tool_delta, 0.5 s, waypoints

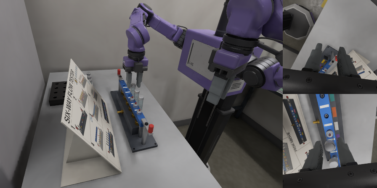R -1 340 625, 0 100 0, 94 0 34, 35. L 222 207 357, 0 100 0, -73 0 -68, 36. Base. Camera 534, 5 53 85, 100 -10 0

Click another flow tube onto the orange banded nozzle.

R508495477500500500500 L500500500 B500500500
